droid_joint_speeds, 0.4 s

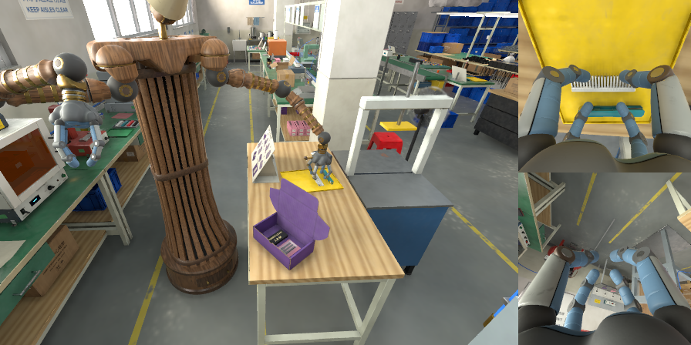R joints 89 95 -67 135 81 -94 1, 549 -467 633, 45 -22 -87, 67 72 17, 37, tips 0 -28 179, 28 -1 179, 0 28 178, -28 0 179. L joints 86 77 -127 69 90 -51 6, 446 781 51, 0 0 -100, -95 -32 0, 79, tips 0 50 179, 49 0 179, 0 -49 179, -49 0 179. Torso joints 546. Base. Camera 1403 -408 1019, -69 48 -54, 58 82 0

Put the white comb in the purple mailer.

[0.00, 0.00, 0.00, 0.00, 0.00, 0.00, 0.00, 0.81, 0.000, 0.000, 0.000, 0.000, 0.000, 0.000, 0.000, 0.000, 0.000, 0.000, 0.000, 0.000, -0.03, -0.10, 0.00, -0.12, -0.02, 0.03, -0.05, 0.60, 0.000, 0.000, 0.000, 0.000, 0.000, 0.000, 0.000, 0.000, 0.000, 0.000, 0.000, 0.000, 0.000, 0.000, 0.000, 0.000]
